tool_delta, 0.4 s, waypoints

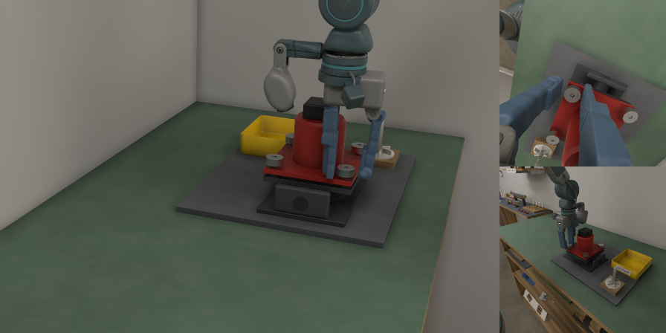R 142 400 1043, 0 100 0, -98 0 20, 34. Camera 488, 1 36 93, 100 -4 0

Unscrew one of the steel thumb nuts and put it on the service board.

R501496501500500496466
